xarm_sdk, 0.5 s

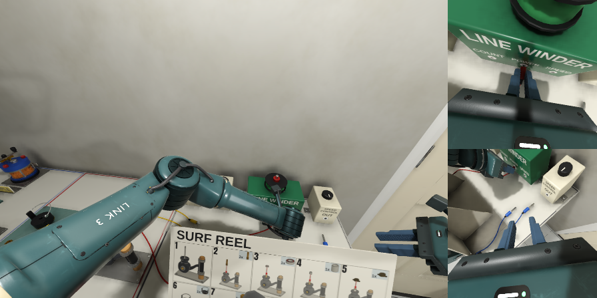R 395 -348 159, 34 55 -76, 85 -53 0, 28. L 516 -109 40, 62 1 -78, 2 -100 0, 11. Base. Camera 114 14 593, 82 12 -56, 15 -99 0
right.set_servo_cartesian([395.0, -347.8, 158.5, 179.8, -40.3, 58.4])
right.set_gripper_position(219)
left.set_servo_cartesian([515.8, -109.1, 40.4, -180.0, -38.3, 0.9])
left.set_gripper_position(83)
base.move(0.0, 0.0, 0.0)

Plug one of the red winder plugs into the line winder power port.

right.set_servo_cartesian([396.4, -348.0, 157.5, 180.0, -40.3, 58.3])
left.set_servo_cartesian([536.0, -107.3, 40.4, -179.8, -39.7, 0.9])
left.set_gripper_position(0)
